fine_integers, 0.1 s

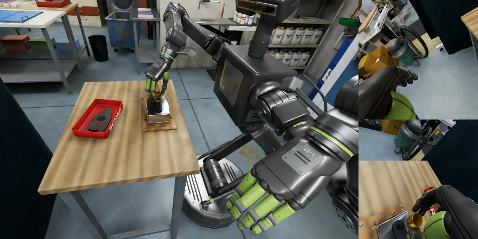R 395 -23 1013, 0 0 -100, 82 57 0, 32, tips 15 24 124, 23 70 126, 7 70 126, -10 40 66, -21 39 60. L 270 479 1099, 1 0 -100, -97 -26 -1, 96, tips 15 12 123, 21 -106 124, 4 -106 125, -13 -107 122, -28 -104 102. Base. Camera 462 596 1406, -20 -73 -65, -98 20 6
39503,-2290,101294,14581,27786,-44,3156,1471,2351,12430,2341,7016,12558,652,7000,12570,-970,4010,6629,-2100,3872,5973,26964,47916,109911,-24863,19114,-119,9600,1503,1199,12308,2111,-10567,12423,400,-10620,12530,-1255,-10690,12154,-2815,-10437,10222,0,0,0

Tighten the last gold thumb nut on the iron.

39631,-2295,101288,11324,29314,-3,3144,1465,2300,12436,2337,7011,12560,654,6993,12573,-975,4013,6543,-2076,3865,5978,26960,47939,109892,-24871,19117,-116,9600,1502,1196,12309,2111,-10564,12424,400,-10617,12530,-1256,-10692,12153,-2816,-10435,10223,-1,-3,-2
